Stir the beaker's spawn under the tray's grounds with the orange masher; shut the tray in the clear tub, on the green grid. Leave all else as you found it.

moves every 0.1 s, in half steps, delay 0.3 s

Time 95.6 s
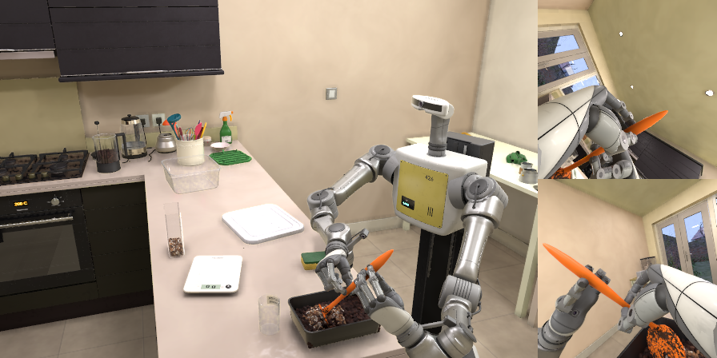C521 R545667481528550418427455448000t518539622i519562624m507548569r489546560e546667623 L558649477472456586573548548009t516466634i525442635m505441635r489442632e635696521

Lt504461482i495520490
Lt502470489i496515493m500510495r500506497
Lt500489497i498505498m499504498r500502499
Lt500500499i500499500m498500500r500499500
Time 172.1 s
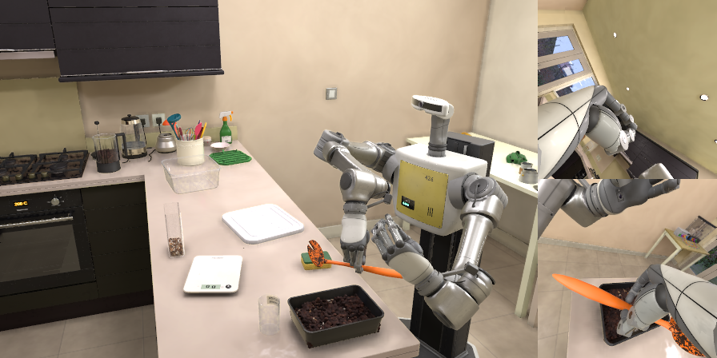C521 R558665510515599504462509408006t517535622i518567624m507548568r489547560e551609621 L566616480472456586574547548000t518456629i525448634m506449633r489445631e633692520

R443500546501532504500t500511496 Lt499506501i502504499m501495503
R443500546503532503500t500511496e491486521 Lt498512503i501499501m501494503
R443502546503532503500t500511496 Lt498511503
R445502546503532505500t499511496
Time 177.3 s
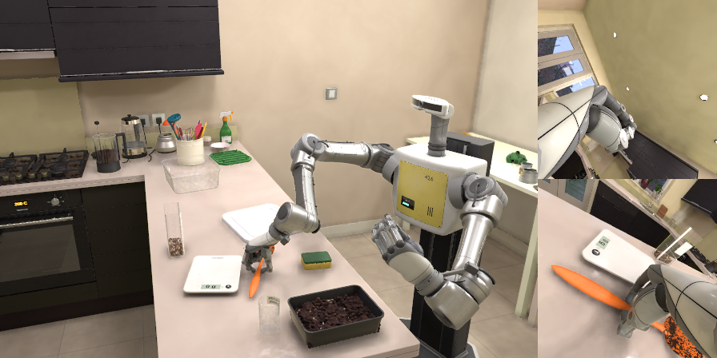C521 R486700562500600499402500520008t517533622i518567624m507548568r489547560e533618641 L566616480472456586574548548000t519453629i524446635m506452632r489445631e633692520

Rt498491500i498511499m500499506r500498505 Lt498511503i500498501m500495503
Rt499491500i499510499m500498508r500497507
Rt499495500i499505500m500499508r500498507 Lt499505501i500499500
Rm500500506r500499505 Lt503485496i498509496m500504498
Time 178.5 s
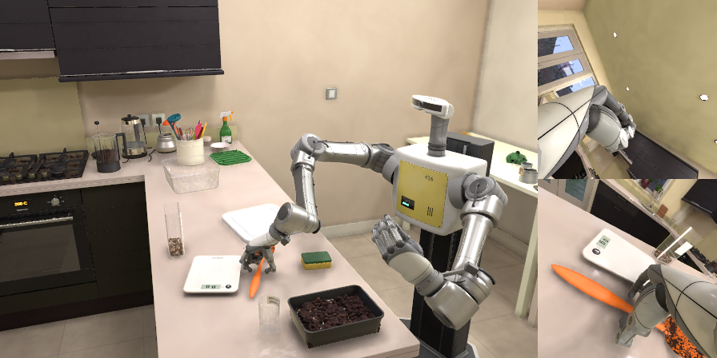C521 R486701562500600500402500520024t515522622i517579623m507547580r489544571e533618641 L566616480472456586574548548000t518454629i524446635m507449633r489445631e633692520

R500426502e512464499 Lt501497500i499504499m500501500
R501398504e514452505 Lt504478491i496515493m499506496
R503396505e514456505 Lt507465483i495521488m499510494
R501416504 Lt506474487i496515491m500507496
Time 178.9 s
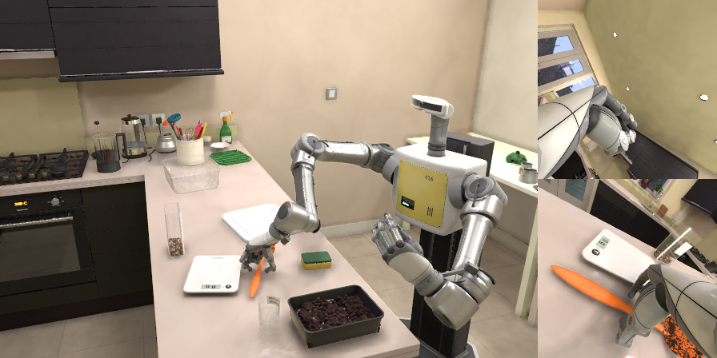C521 R486699562500600500402500520024t515522622i517579623m507547580r489544571e533617641 L566617480472456586574547548001t517462631i526443637m506447635r489445631e633692520

R500440502 Lt503484492i498510494m500503499
R499468502 Lt501495497i499508497m500499501
R501486504 Lt499503500i499502499m500497501
Lt498511503i500497502m500495503
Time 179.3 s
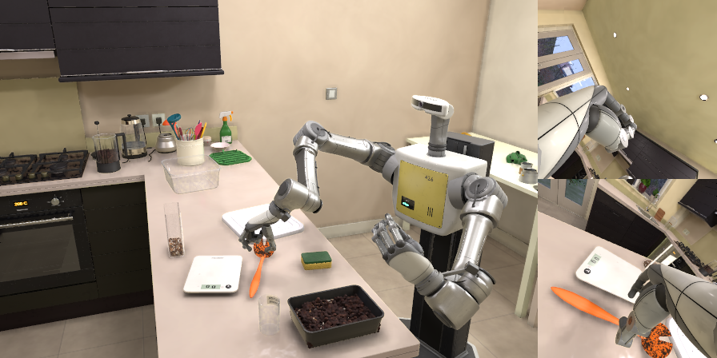C521 R486679562500600499402500520024t515522622i517579623m507547580r489544571e536606643 L566616480472456586574548548000t518453629i524446635m506452632r489445631e633692520

Lm500496502
hold
Rt500499501i500502502m500500501 Lt500502501i499501500
Rt498493507i501510508m499502514r500499506 Li499502499
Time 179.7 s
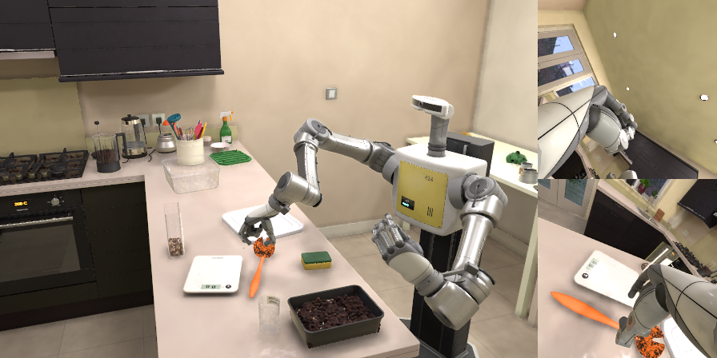C521 R486675562500600500402500520024t515522622i517579623m507547580r489544571e536605644 L566616480472456586574548548000t518456629i526445635m506449633r489445631e633692519

Rt496482512i502522512m498513536r499503530 Lt500498501
Rt495475510i505527508m499546549r498533555 Li500502499
Rt496476503i506520502m500560537r498564550
Ri506509499m502548515r501562525
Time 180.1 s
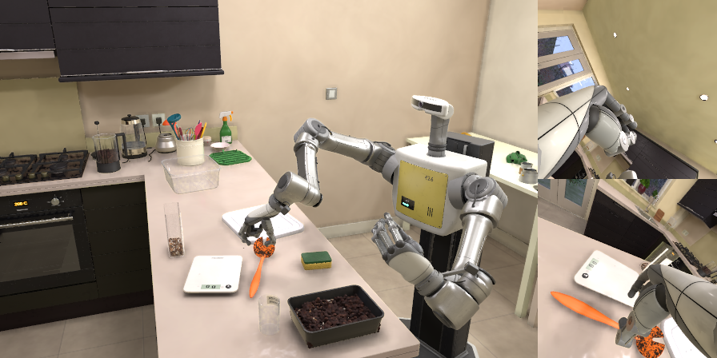C521 R486675562500600500402500520028t514520625i517583627m507547585r489543573e536605644 L566616480472456586574548548001t516463632i525445636m506447635r489445631e633692519

Rm501524501r502531504 Lt500498500
Rm501508500r501514498 Li500497501
Rm500503500
R501494504e502502491 L501492504t502482495i498506497m500504498e498490499
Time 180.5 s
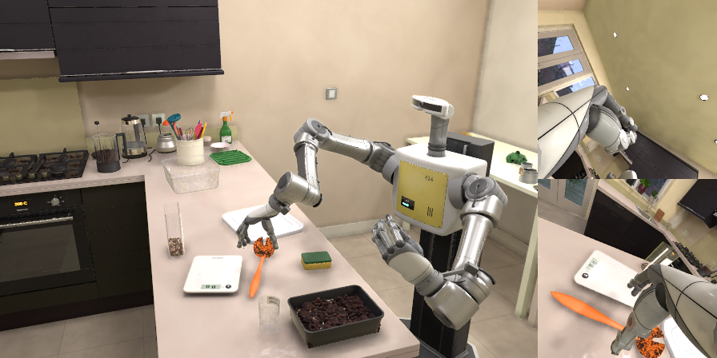C521 R486675562500600500402500520100t509492634i523612635m506604636r487600633e536605644 L566616480472456586574548548000t517462633i524450634m506447635r489445631e633692519

R501482504r500501500e502490491 L501480504t504469486i496515491m500508495e498478499
R501464504e500476492 L501464504t504468484i496516490m499508495e498462499
R501450504e501466494 L503450503t504479490i497512494m499504498e497450497
R501446504e501462494 L503444505t502490495i498508497m500501500e495446497
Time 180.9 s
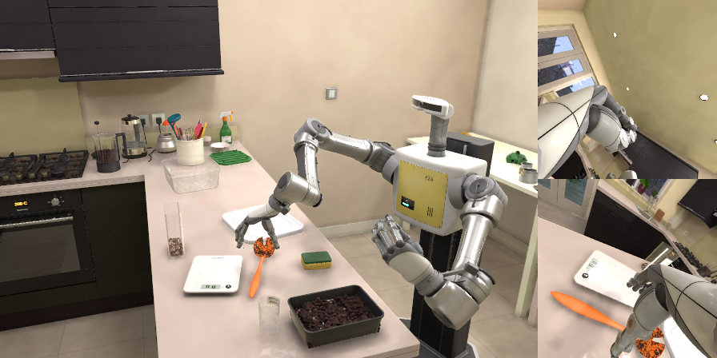C521 R486675563500600500402500520103t509490633i525612635m507613635r489613631e536604643 L566616480472456586574547548000t517460633i524450634m506448634r489445631e633692519

R501448504e502462491 L501448504t500500499i499504499m501498502e496448499
R501452504e500464492 L499452504t499508501i500499500m501496502e498450499
R500454502e500464492 L501454504e498450499
R501454504e500464492 L501452504e498450499
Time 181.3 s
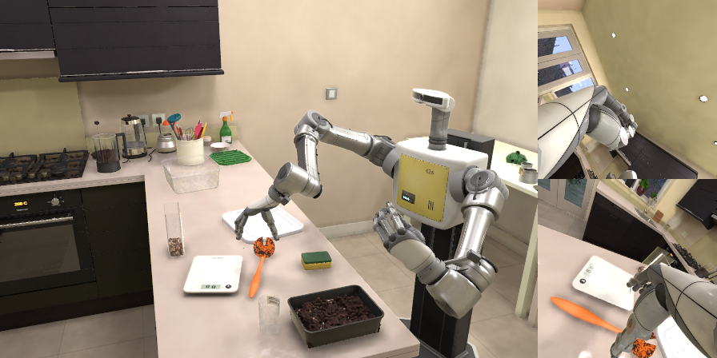C521 R486667563500600500402500520103t509490633i525612635m507613635r489613631e537596644 L566607480472456586574548548000t518454631i526446635m505450633r489445631e633684519

R503456503e500466492 L501454504t502491498i498506498m500502499e498452499
R503460503e500468492 L501458504t505475490i496515493m499507496e498454499
R501468504e500472490 L501468506t507467483i495520489m499510494e499458502
L501484504t505478489i495513493m500506497
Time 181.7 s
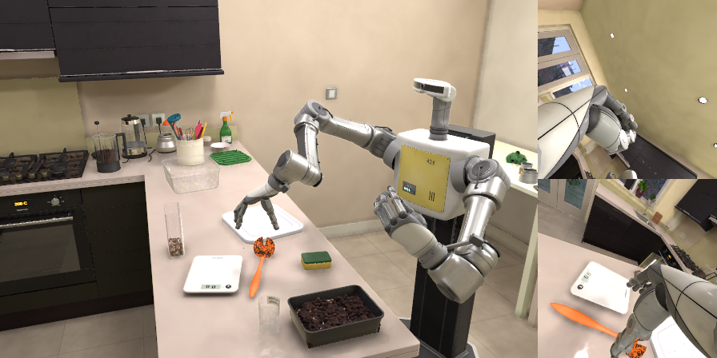C521 R486657562500600500402500520103t509490633i525612635m507613635r489613631e537587644 L566598480472456586574548548000t517461632i526446635m506447634r489445631e632675519

L501494504t502489495i495508496m500502499
Lt500498498i500507497m500498501
Lt499507501i502503499m500496502
Lt498511503i501499501m500495503
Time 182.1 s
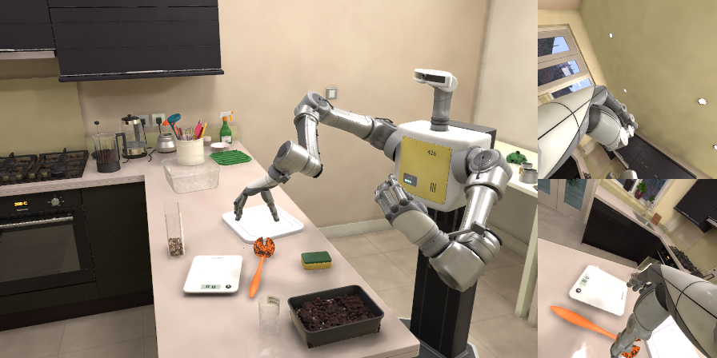C521 R486651562500600500402500520103t509490633i525612635m507613635r489613631e536580643 L566592480472456586574548548000t519451629i524445635m506452632r489445631e633668520

Lt498509502 B500499499
Li499500500m500498501 B500492494
Lt502487496i497509496m500504498 B501479485
Lt506472488i496517491m500508495 B501463474
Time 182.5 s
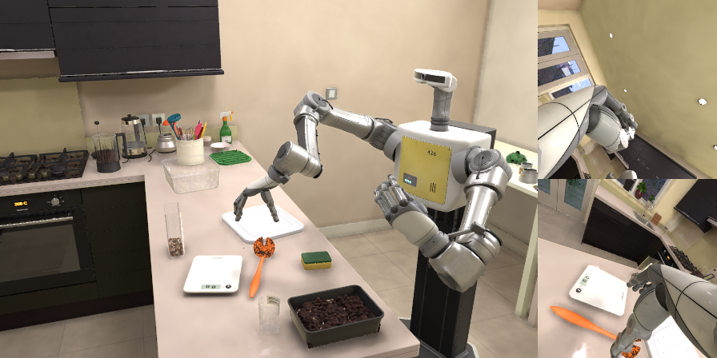C521 R486651562500600500402500520103t509490633i525612635m507613635r489613631e536580644 L566592480472456586574547548000t518457630i526445636m506448634r489445631e633668520

Lt507467483i496519489m499510494 B501450465
Lt505478489i499516492m499506497 B501442458
Lt503487494i504512495m501502499 B501438455
Lt501498498i501508497m502497502 B501438455
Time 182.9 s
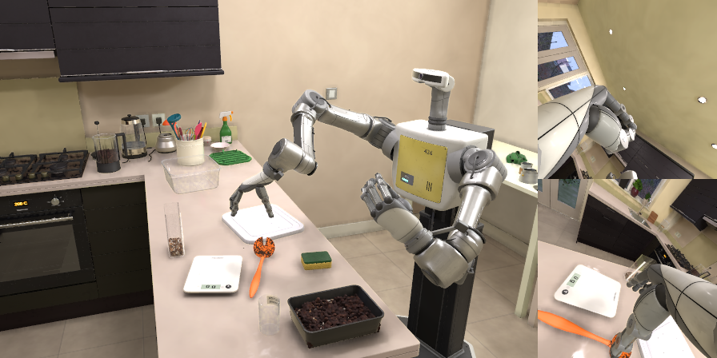C521 R480651574499600500403499524103t509490633i525612635m507613635r489613631e532580655 L556593488476456586575548546000t518456630i522447635m506449633r489445631e623668527

Lt499506501i499502500m501495502 B501444459
Lt498511503i499498502m500495503 B501453465
B501466475
Lt499506502i500499500 B501481486
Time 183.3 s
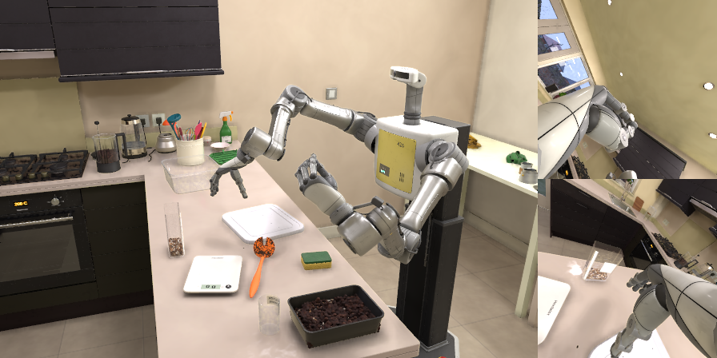C521 R457651620500600499407500536103t509490633i525612635m507613635r489613631e520580692 L522592526486457589581547535000t518453629i526446635m506452632r489445631e595668554

Lt503486495i498510496m500504498 B502490492
Lt506470487i496517491m500508495 B504486488
Lt507467483i496516490m499509494 B508472479
Lt505477489i497512493m499505497 B511457469
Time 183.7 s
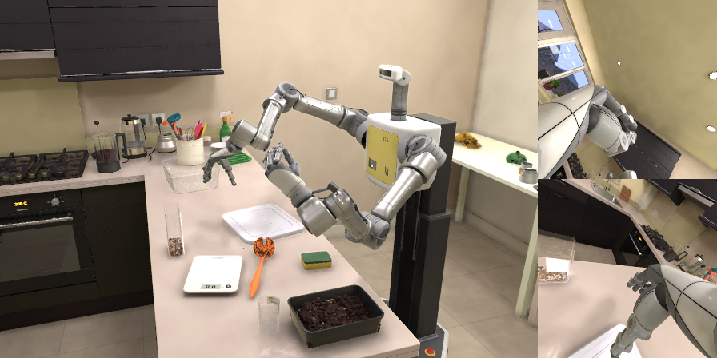C521 R446651649500600499410500543103t509490633i525612635m506613635r489613631e515580715 L504591550493457590583548529001t517463632i525446636m506447635r489445631e579668572

Lt502489494i499510495m500502499 B514446461
Lt500499499i500506498m501497502 B515439456
Lt499507501i500501500m501495502 B516438455
Lt498511503i500497502m501495503 B515442458
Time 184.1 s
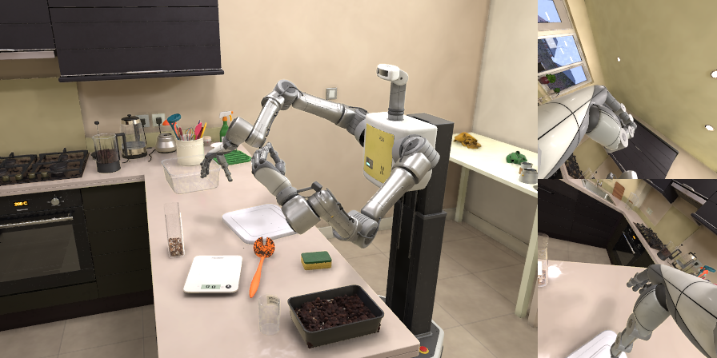C521 R440651664499600501412499548103t509490633i525612635m506613635r489613631e510580730 L493593562498456590584548525000t519452629i524446635m505453631r489445631e567668584

Li500498501 B513451463
Lt499505502i500499500m500498501 B510463471
Lt503485496i497510496m499504498 B506476481
Lt506469487i495518491m499508495
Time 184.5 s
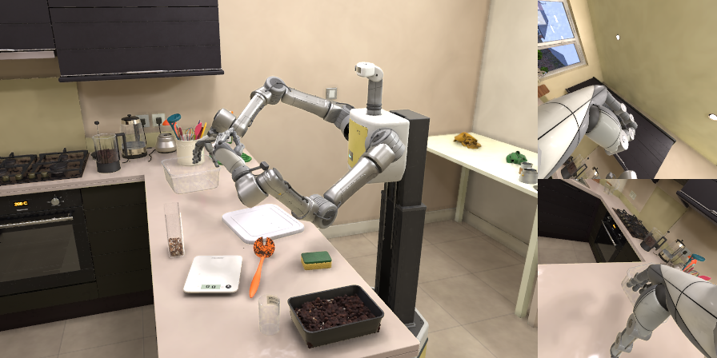C521 R423651714500600499419500558103t509490633i525612635m506613635r489613631e502580767 L463592607509457590587547514000t517458630i525445636m506449634r489445631e540668615

Lt507467483i495519489m499509494
Lt505476488i496516492m500506497
Lt503487493i497512494m501502499
Lt501496498i498508497m501497502
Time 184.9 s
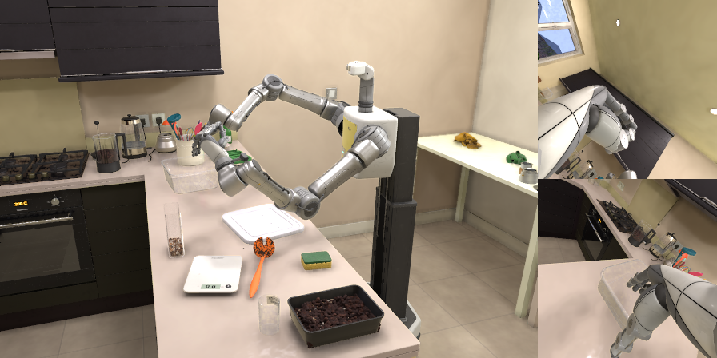C521 R419651737500600499422500563103t509490633i525612635m506613635r489613631e501580785 L452592627515457589588548509000t518455630i525448635m506450633r489445631e530668631

Lt499505501i499503499m500495502
Lt498512503i499498501m500494503
hold
hold
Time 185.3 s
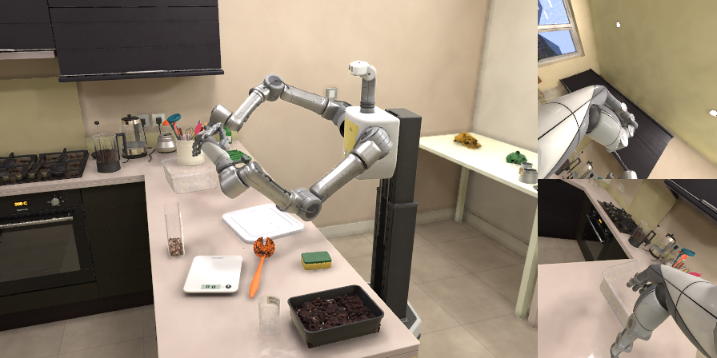C521 R419651734500600500422500563103t509490633i525612635m506613635r489613631e501580784 L452592624514456589587548509000t519452629i527446635m506453632r489445631e530668630

Lt501493498i498505498m500501499
Lt505476491i496514494m500506497
Lt507465483i495520489m499510494
Lt506473486i496517491m499508496
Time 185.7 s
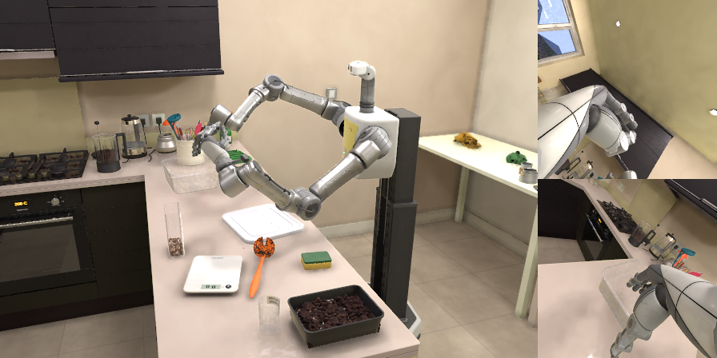C521 R419651735500600500422500563103t509490633i525612635m506613635r489613631e501580784 L452592625514456589587548509001t517463631i526444636m506447634r489445631e530668630

R505500511 Lt504480488i496514492m500504497r500498500
R506500523500502500500 Lt501497497i501502498m501492502r500495500
R506504550498504500500 Lt497516503i502487501m501481504r500490500
R509508580499506502500 Lt496521504i501481503m500482504r500486500
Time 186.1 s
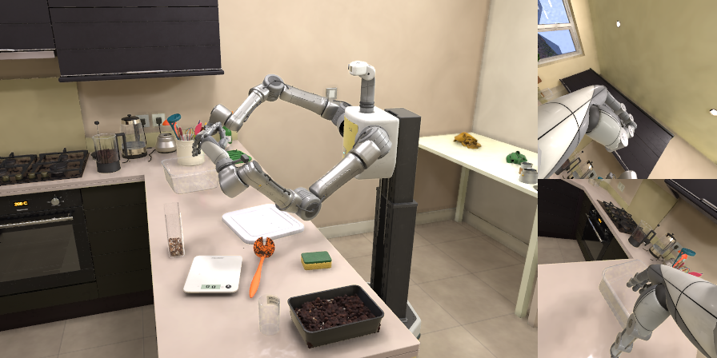C521 R419651735500600500422500563103t509490633i525612635m506613635r489613631e501580784 L452592625514456589588548509000t519451629i524445635m505454631r489445631e530668630

R511512606499508502500e508494576 Lt496520505i501485502m501484503
R513514614499508502500e511494580 Lt498509502i499493500
R513514614498508500500e513500579 Lt499502501i498499499
R513516614500508500500e515506579 Lt500499501
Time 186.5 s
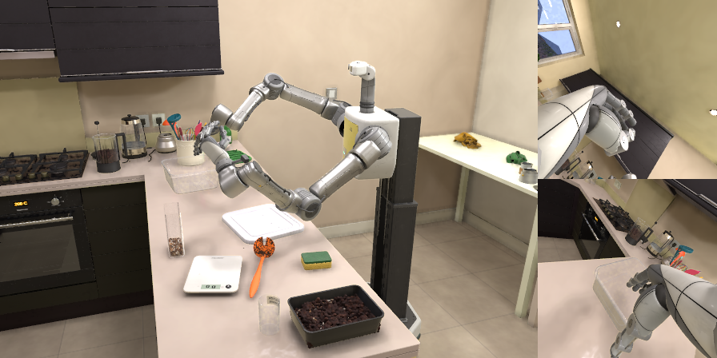C521 R420652744499600499424500565103t509490633i525612635m506613635r489613631e501579793 L452592625514456589587548509011t517463630i527434636m506438634r489435631e530668630

R511516615500508500500e518508576 Li499501500
R511516615499508502500e521506573 Lt500499501
R513518616499510502500
R513520614498510500500 Li500501499
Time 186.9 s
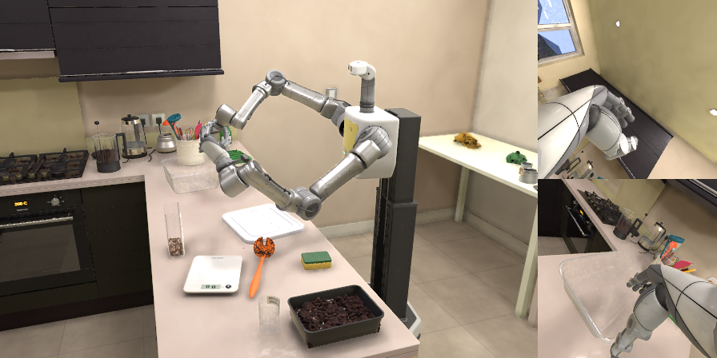C521 R422656767498600499427499569103t509490633i525612635m506613635r489613631e505578810 L452592625514456589587548509027t515471633i526427636m507430635r489429631e530668630

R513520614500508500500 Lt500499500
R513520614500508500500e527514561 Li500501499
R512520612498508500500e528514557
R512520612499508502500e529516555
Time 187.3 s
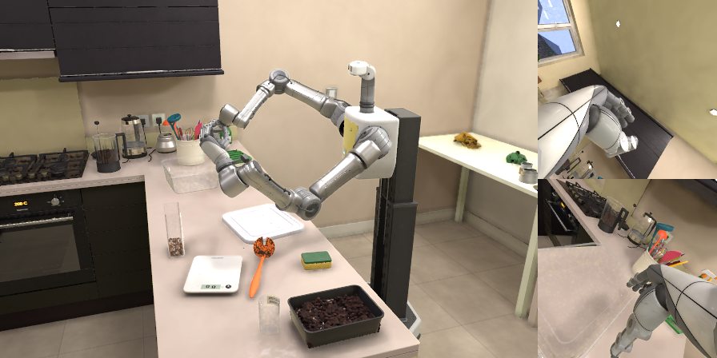C521 R424660790496600498432499573103t509490633i525612635m506613635r489613631e510579827 L452592625514456589587548509025t515471634i525429636m507430635r489429631e530668630

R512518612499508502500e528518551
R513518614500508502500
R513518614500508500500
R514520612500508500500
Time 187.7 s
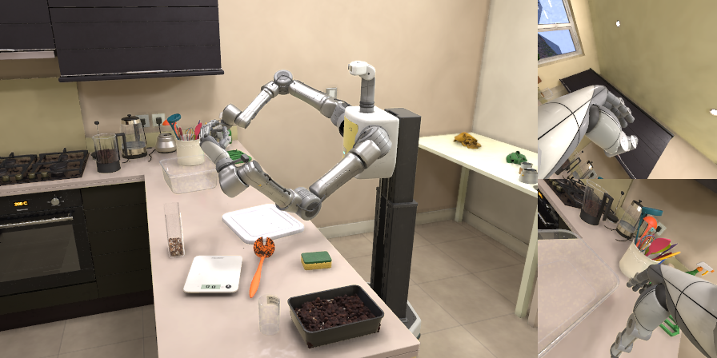C521 R426664813496600497436500577103t509490633i525612635m506613635r489613631e517581840 L452592625514456589587548509024t515470634i525430635m507430635r489429631e530668630

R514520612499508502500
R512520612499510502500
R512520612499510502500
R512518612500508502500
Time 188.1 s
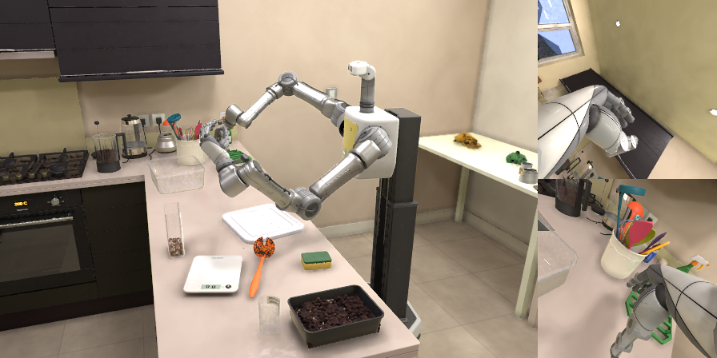C521 R428668836495600497440500580103t509490633i525612635m506613635r489613631e524585851 L452592625514456589587548509024t515470634i525430635m507430635r489429631e530668630

R514518612500508502500
R514518610500508502500
R513518608499508502500
R512516604500508502500
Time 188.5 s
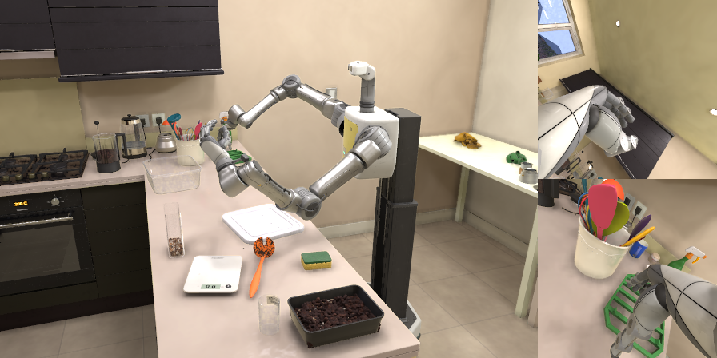C521 R430673859494600496445500584103t509490633i525612635m506613635r489613631e531590859 L452592626514456589588548509024t515470634i525430635m507430635r489429631e530668630

R511514590500508502500
R508508562e493510497
R506504534500502502500e490504494
R503496512e488504495
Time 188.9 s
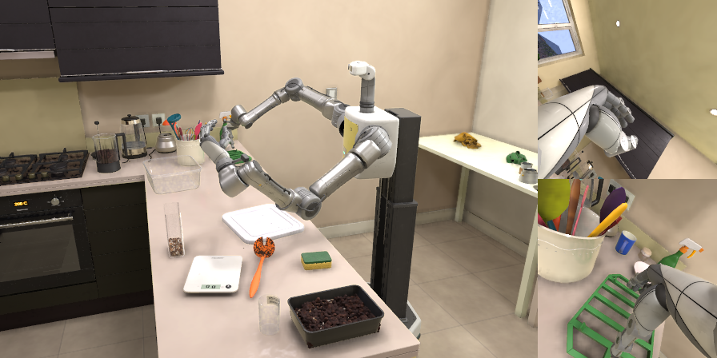C521 R432677882493600495450501586103t509490633i525612635m506613635r489613631e534595863 L452592626514456589588548509024t515470634i525430635m507430635r489429631e530668630

hold
hold
R503498497
hold
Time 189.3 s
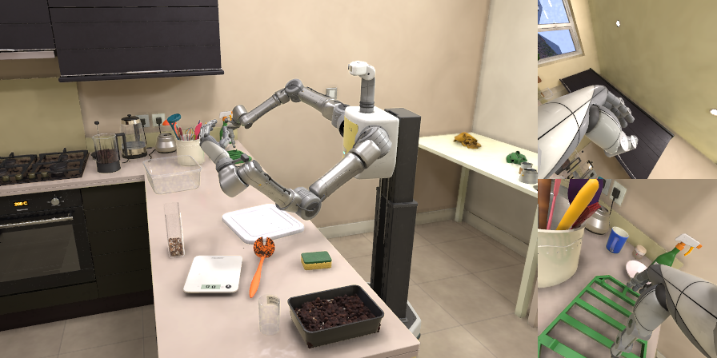C521 R433679891492600495452501588103t509490633i525612635m506613635r489613631e534596864 L452592626514456589588548509024t515470634i525430635m507430635r489429631e530668630

hold
L503500495
hold
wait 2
R504518499500502500500
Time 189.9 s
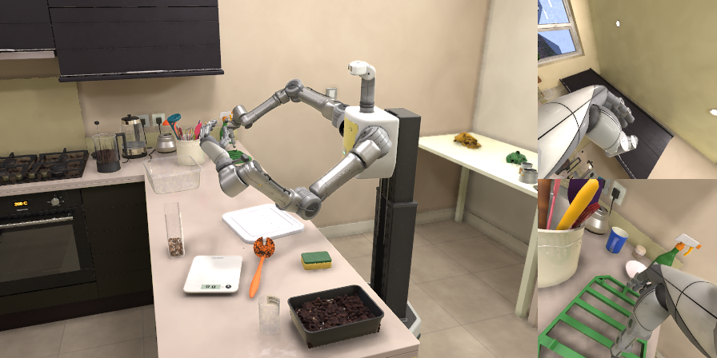C521 R433679891492600495452500588103t509490633i525612635m506613635r489613631e535596864 L452592626514456589588548509024t515470634i525430635m507430635r489429631e530668630

R506540499
R506568499500504500500
R506582501502504500500
R506570501
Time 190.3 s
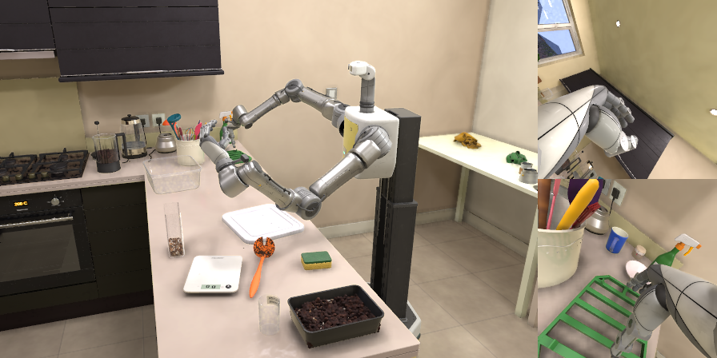C521 R433680891492600495452500588103t509490633i525612635m506613635r489613631e534597864 L452592625514456589587548509024t515470634i525430635m507430635r489429631e530668630

R504546499500502502500
R503522497 L505498497
R503512497
hold
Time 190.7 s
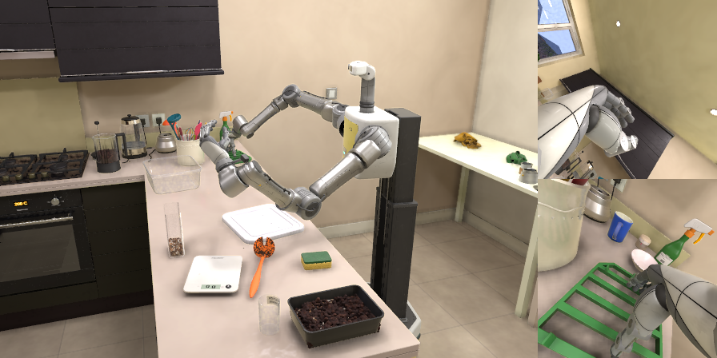C521 R434695891493600496454500589103t509490633i525612635m506613635r489613631e531604863 L452592625514457589588547509024t515470634i525430635m507430635r489429631e530668630

hold
hold
hold
Rt501504501i500496501m500497501r500498500
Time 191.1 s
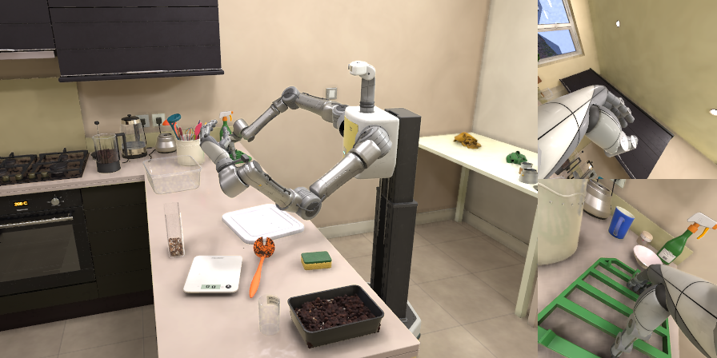C521 R434699891492600496455500589103t509490633i525612635m506613635r489613631e530606863 L452592625514456589587548509024t515470634i525430635m507430635r489429631e530668630

Rt501507501i500493501m500494501r500495500
Ri500493500m500494500r500495500
R504500499t501504500i500496500r500495500
Rt501503500i500496500m500495500r500495500
Rt500499500i500495500m500494501r500495500 L504498499
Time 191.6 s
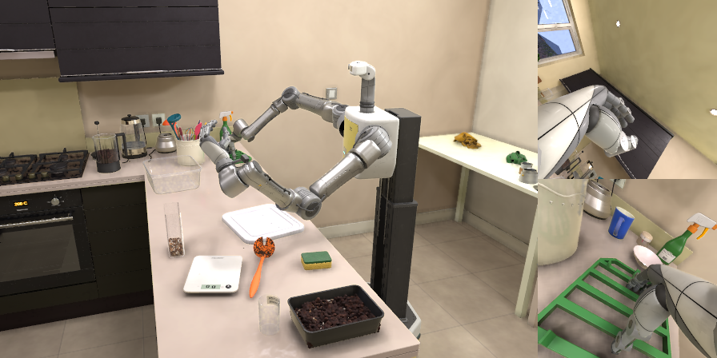C521 R434699891492600497455499589097t510495634i525606636m506611635r489609631e530606863 L452592625514456589587548509024t515470634i525430635m507430635r489429631e530668630

Ri500499500m500494501r500495500
Ri500501500m500494501r500495500
Rr500495500
Rm500495500r500500501
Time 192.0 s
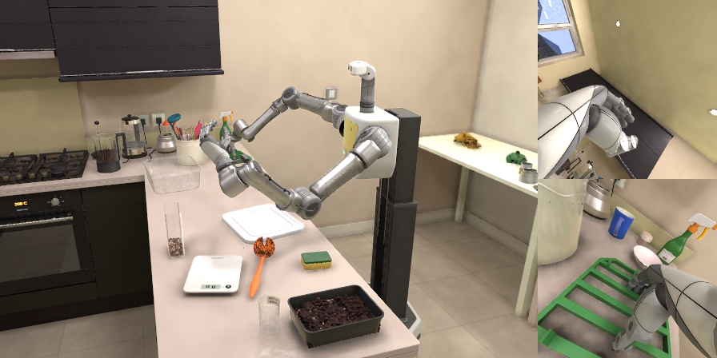C521 R434699891492600497454499589093t510496634i525602635m507608635r489603631e530606863 L452592625514456589587548509024t515470634i525430635m507430635r489429631e530668630

Rt500501500m500495500r500501500
Rm500494500
Rm500494500r500501500
hold
Rm500494501
Rm500494501
hold
Rt500506501i500497500m500498500
Rt500517502i500491501m499496500r500499500
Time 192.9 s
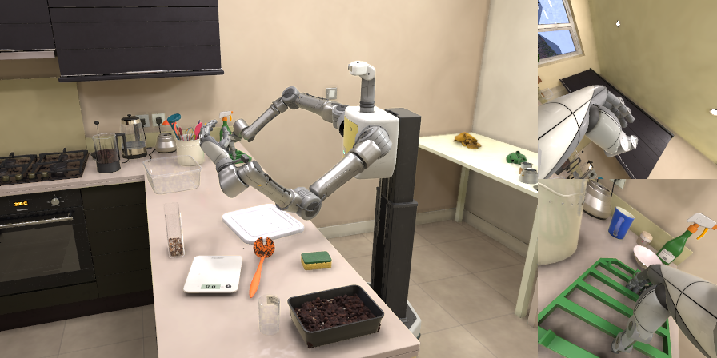C521 R434699891492600497455499589091t510495634i525603635m507602635r489603632e530606863 L452592625514456589587548509024t515470634i525430635m507430635r489429631e530668630

Rt501526501i499486501m499493500r500497500
Rt501527501i499485501m499490500
Rt500526500i499484501m500489500r500496500
Rt500526500
Rt500526500
Rt500526501r500496500
R503498497t500526501
R503488497t500526501e492492492
R503474497t500527500
R501444498t500527501i499486501r500496500
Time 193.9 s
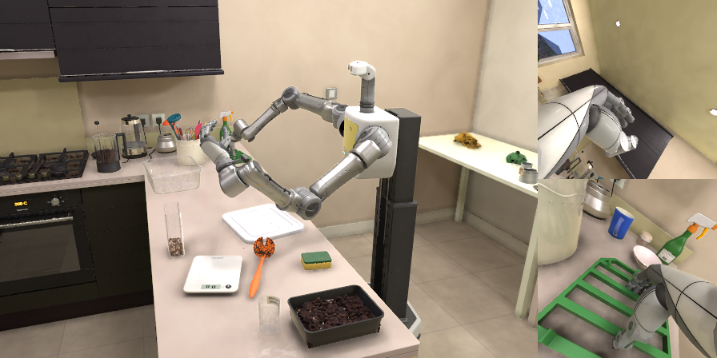C521 R434699891492600497455499589086t510499634i525601636m507602635r489602631e530606863 L452592625514456589587548509024t515470634i525430635m507430635r489429631e530668630

R503420497t500527501
R509400496t500527501
R518390496t500527501r500496501
R523386494t500527500e531452509
